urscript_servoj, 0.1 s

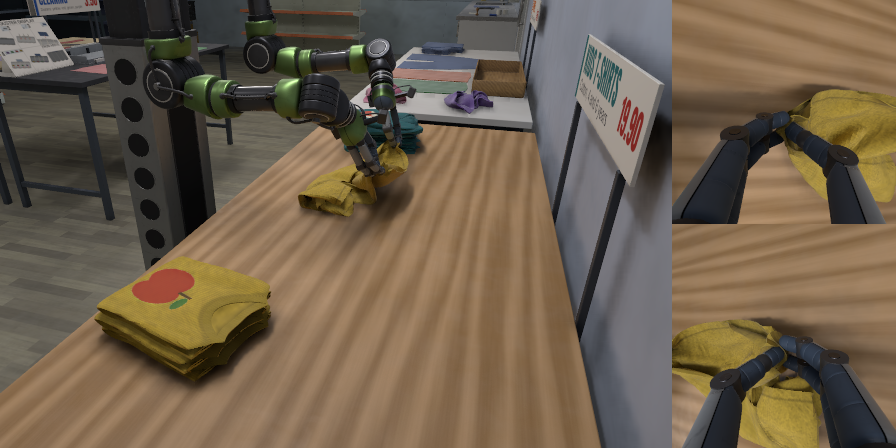R joints 7 -5 101 59 -83 71, 515 -136 114, 42 26 -87, 8 -96 -25, 0, tips 0 -8 145, 12 3 147, -12 4 146. L joints -2 -3 101 50 -80 85, 509 102 103, 30 -17 -94, -1 -98 18, 0, tips 0 8 145, 12 -3 147, -12 -5 147. Torso joints 727. Base. Camera 736 -1169 504, -26 85 -45, 96 29 0
servoj([0.1215, -0.0910, 1.7647, 1.0237, -1.4551, 1.2380]) # right
rq_move(255) # right
set_thumb([0.000, -0.008, 0.145]) # right
set_index([0.012, 0.003, 0.147]) # right
set_middle([-0.012, 0.004, 0.146]) # right
servoj([-0.0293, -0.0576, 1.7596, 0.8777, -1.3989, 1.4846]) # left
rq_move(255) # left
set_thumb([0.000, 0.008, 0.145]) # left
set_index([0.012, -0.003, 0.147]) # left
set_middle([-0.012, -0.005, 0.147]) # left
set_torso([0.727])
set_base([0.000, 0.000, 0.0000])

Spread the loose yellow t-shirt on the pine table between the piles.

servoj([0.1090, -0.1284, 1.9115, 0.9929, -1.4576, 1.3264]) # right
set_thumb([0.000, 0.025, 0.123]) # right
set_index([0.012, -0.023, 0.131]) # right
set_middle([-0.012, -0.021, 0.131]) # right
servoj([0.0060, -0.1254, 1.9152, 0.9429, -1.3954, 1.4066]) # left
rq_move(254) # left
set_thumb([0.000, -0.025, 0.122]) # left
set_index([0.012, 0.025, 0.130]) # left
set_middle([-0.012, 0.021, 0.131]) # left
set_base([0.000, 0.000, 0.0001])
